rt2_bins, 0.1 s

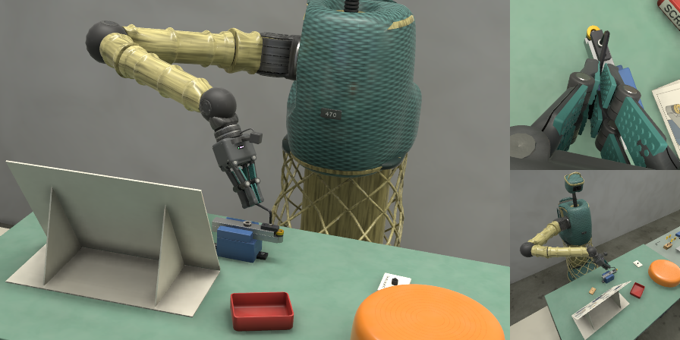R 740 -52 128, 30 50 -81, 86 -51 1, 4. Camera 2304 463 902, -87 -28 -39, -33 94 4

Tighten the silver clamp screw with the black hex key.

0 125 130 128 127 129 115 255
